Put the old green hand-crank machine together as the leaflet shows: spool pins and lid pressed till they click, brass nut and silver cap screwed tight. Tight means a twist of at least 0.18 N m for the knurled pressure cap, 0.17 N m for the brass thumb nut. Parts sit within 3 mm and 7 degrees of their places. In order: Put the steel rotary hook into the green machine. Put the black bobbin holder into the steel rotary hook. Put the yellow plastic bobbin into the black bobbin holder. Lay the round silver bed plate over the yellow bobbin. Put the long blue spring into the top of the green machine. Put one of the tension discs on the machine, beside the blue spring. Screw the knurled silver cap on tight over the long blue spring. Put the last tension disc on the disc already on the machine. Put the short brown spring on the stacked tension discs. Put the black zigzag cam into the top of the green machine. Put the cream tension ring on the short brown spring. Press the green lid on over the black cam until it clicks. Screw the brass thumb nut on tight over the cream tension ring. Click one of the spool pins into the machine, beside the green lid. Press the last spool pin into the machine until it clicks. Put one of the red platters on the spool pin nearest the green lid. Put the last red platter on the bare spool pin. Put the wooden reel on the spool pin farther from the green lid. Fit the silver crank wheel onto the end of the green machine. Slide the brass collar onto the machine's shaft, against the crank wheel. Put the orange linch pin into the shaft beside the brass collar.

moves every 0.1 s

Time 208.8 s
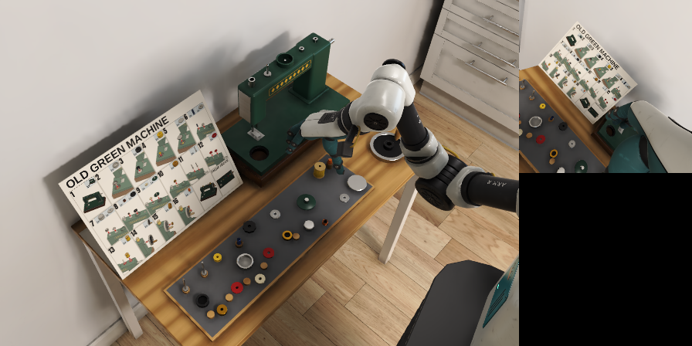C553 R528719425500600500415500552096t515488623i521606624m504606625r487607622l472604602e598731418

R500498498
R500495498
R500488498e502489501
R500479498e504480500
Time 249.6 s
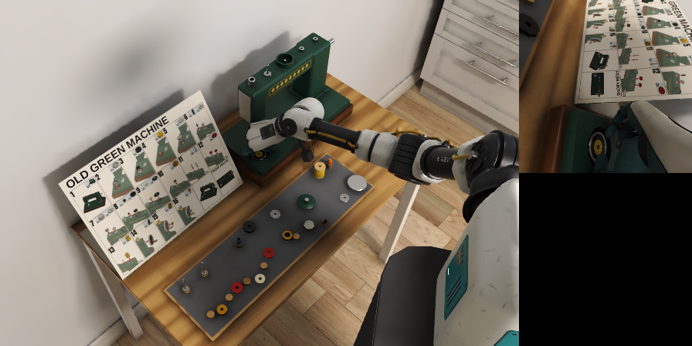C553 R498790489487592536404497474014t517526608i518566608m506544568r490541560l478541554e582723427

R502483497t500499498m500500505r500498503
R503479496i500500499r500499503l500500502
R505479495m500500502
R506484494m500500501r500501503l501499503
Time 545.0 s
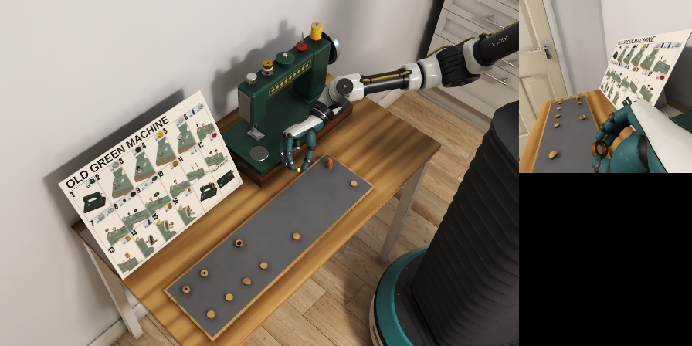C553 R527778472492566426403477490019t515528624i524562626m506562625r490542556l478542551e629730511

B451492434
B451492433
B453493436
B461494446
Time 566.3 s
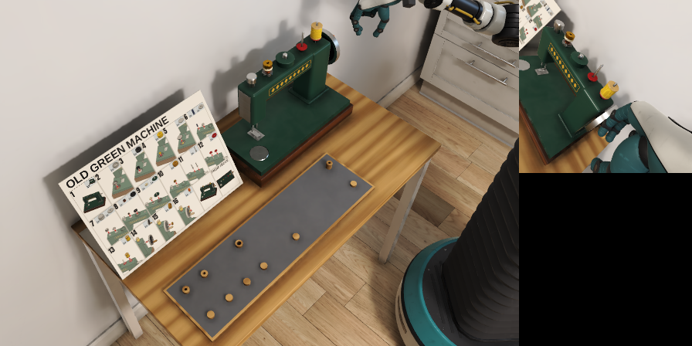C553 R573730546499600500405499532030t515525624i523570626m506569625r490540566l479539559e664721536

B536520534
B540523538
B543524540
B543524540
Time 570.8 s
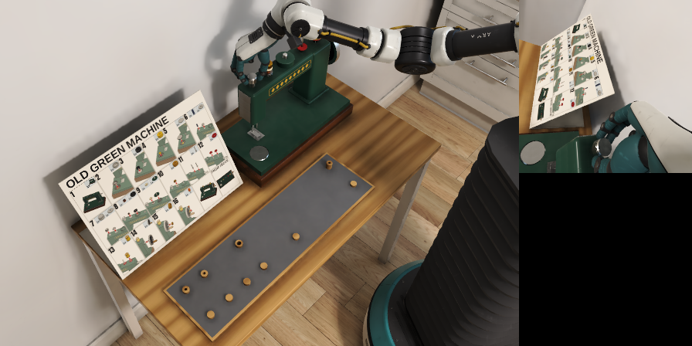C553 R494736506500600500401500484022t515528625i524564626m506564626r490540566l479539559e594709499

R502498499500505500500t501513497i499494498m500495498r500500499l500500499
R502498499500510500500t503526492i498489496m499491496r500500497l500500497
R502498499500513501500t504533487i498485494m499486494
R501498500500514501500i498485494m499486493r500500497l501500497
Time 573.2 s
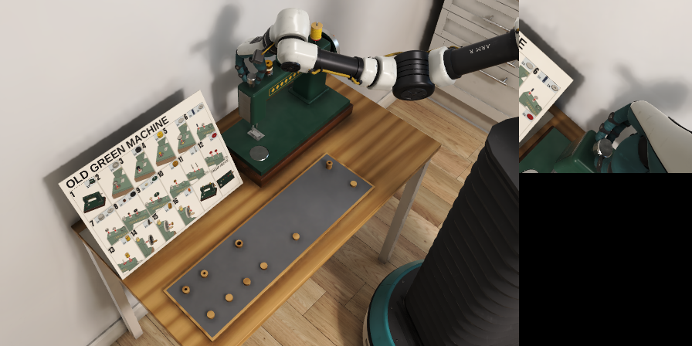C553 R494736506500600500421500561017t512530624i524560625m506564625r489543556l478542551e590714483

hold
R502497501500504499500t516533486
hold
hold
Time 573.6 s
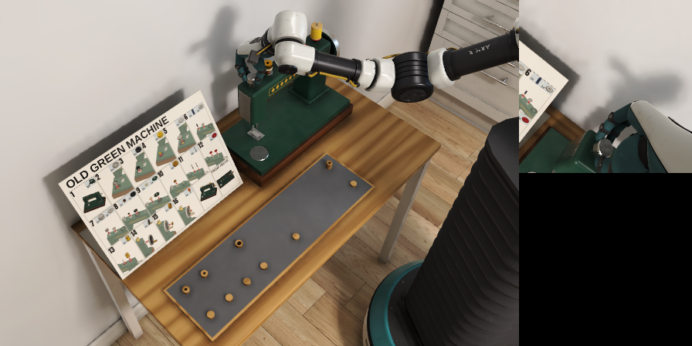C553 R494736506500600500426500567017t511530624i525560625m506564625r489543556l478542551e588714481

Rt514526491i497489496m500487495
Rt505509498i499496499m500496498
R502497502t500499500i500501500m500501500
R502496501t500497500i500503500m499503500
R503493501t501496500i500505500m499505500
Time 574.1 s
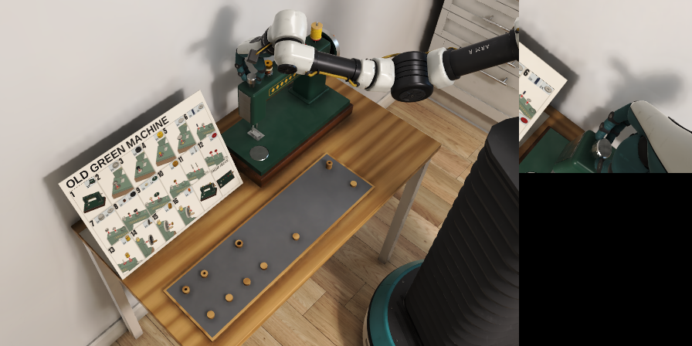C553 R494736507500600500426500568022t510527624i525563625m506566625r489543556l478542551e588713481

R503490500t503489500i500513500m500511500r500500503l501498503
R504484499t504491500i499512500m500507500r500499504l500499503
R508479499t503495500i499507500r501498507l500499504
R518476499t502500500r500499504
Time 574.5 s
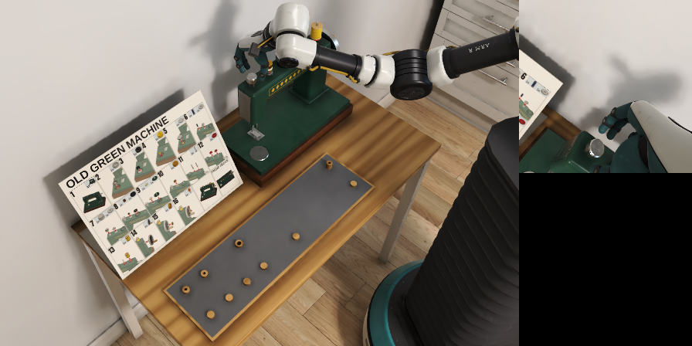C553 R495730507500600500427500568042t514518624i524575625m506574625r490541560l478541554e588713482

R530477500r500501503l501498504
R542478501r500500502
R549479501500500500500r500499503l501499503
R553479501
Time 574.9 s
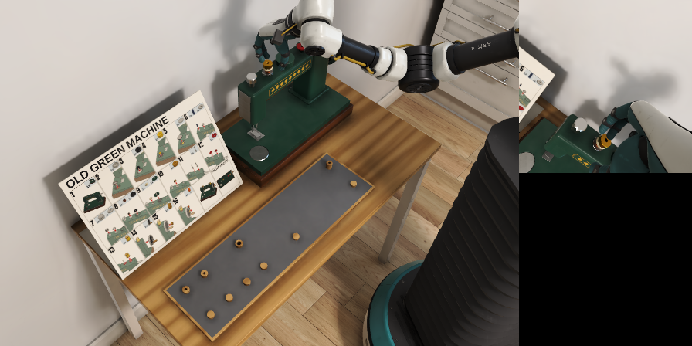C553 R510722507500600500427500568041t515519624i524575625m506574625r490541565l479539558e597717493

R552480501
R549481500
R544483500
R534487499
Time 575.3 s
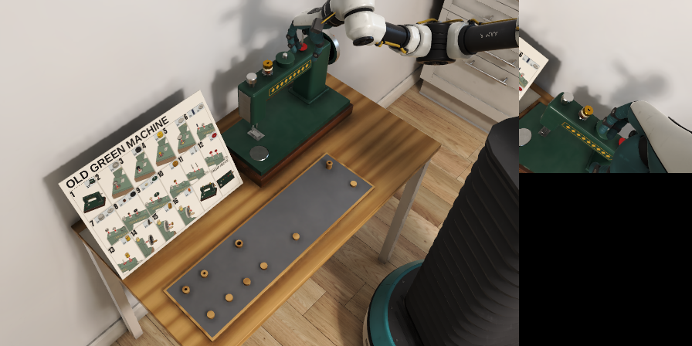C553 R527716508499600500427499568041t515519624i524575625m506574625r490540566l479539559e611712514

R524490499
R513494497
hold
hold
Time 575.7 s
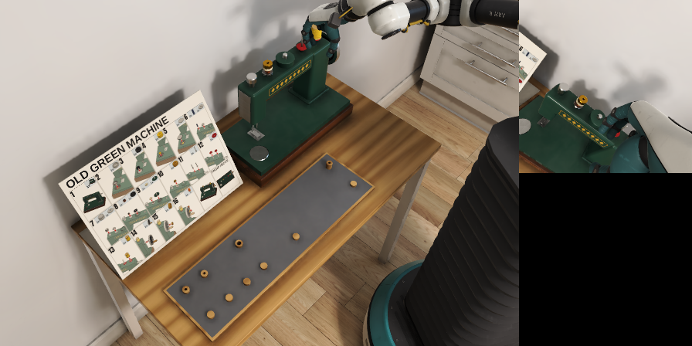C553 R536713508500600500427500568041t515519624i524575625m506574625r490540566l479539559e619697528

hold
hold
hold
hold
hold
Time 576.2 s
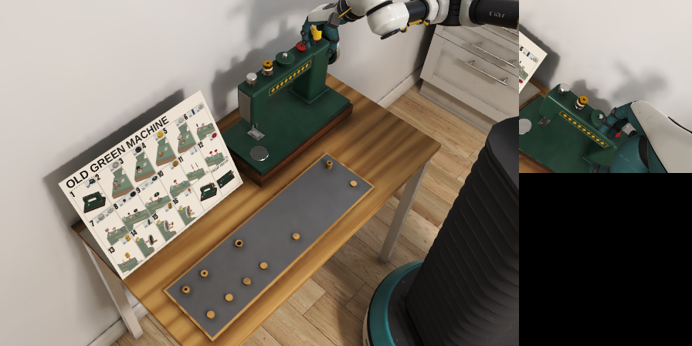C553 R536713508500600500427500568041t515519624i524575625m506574625r490540566l479539559e619697528

R499499497
hold
hold
hold
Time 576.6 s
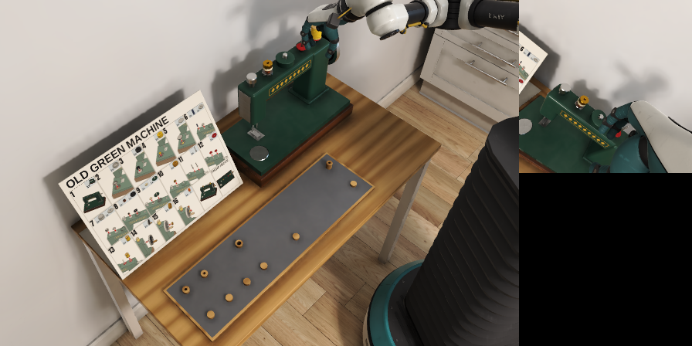C553 R536713507500600500427500568041t515519624i524575625m506574625r490540566l479539559e618699527

hold
hold
hold
hold
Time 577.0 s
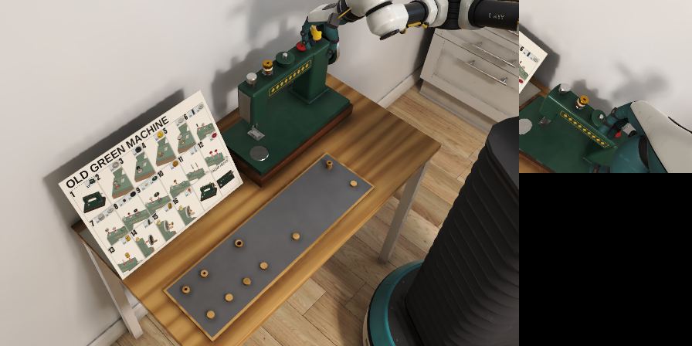C553 R536713507500600500427500568041t515519624i524575625m506574625r490540566l479539559e618699527

hold
hold
hold
hold
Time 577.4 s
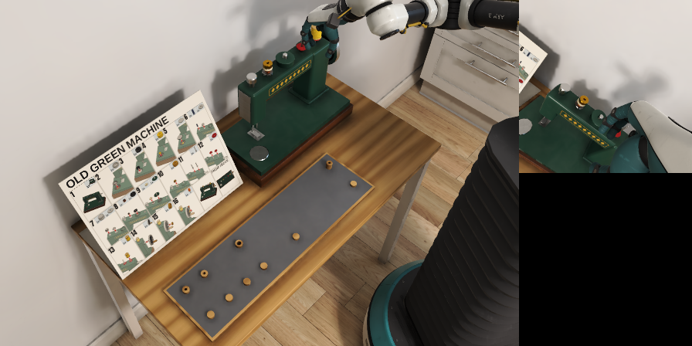C553 R536713507500600500427500568041t515519624i524575625m506574625r490540566l479539559e618699527

done
